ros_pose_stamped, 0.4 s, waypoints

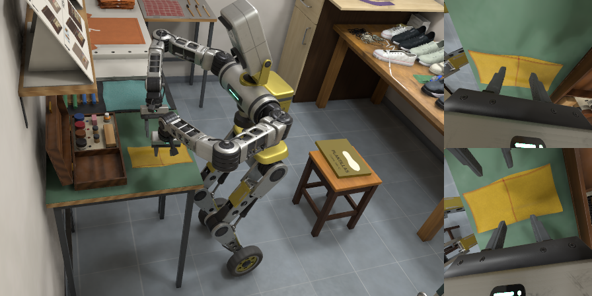R 389 -120 874, 7 35 -93, 97 -25 -2, 50. L 397 1 872, -6 -25 -97, 96 -26 1, 50. Base. Camera 885 1103 1965, -43 -63 -65, -88 46 14
right_pose: {position: {x: 0.3892, y: -0.1198, z: 0.8738}, orientation: {x: -0.777, y: -0.602, z: -0.138, w: 0.119}}
right_gripper: {position: 0.0502}
left_pose: {position: {x: 0.3967, y: 0.0007, z: 0.8724}, orientation: {x: 0.788, y: 0.601, z: -0.100, w: 0.085}}
left_gripper: {position: 0.0501}
base: {forward: 0.0000, left: 0.0000, turn_left: 0.000}

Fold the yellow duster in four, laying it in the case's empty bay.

right_pose: {position: {x: 0.3838, y: -0.1142, z: 0.8721}, orientation: {x: -0.753, y: -0.630, z: -0.147, w: 0.120}}
left_pose: {position: {x: 0.4032, y: -0.0080, z: 0.8713}, orientation: {x: 0.760, y: 0.635, z: -0.105, w: 0.090}}
